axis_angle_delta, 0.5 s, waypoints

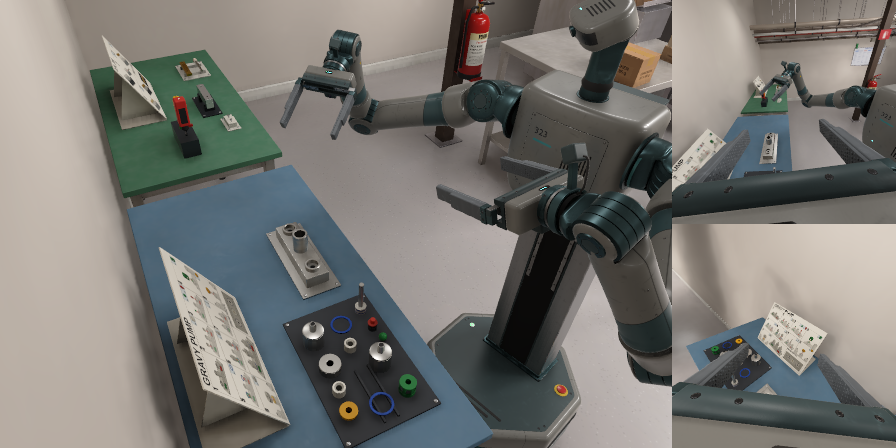R 520 -464 453, 80 36 -48, 42 -91 1, 128. L 547 36 577, -24 -92 -31, -97 22 9, 128. Base. Camera 1185 405 1076, -50 -57 -65, -75 66 -1

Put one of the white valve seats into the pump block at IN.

right position: 9.9 11.2 -15.1; rotation: 0.09 0.98 0.16 13.7
left position: 0.0 0.0 0.0; rotation: -0.92 -0.35 -0.15 0.1
base: 0.0 0.0 0.0
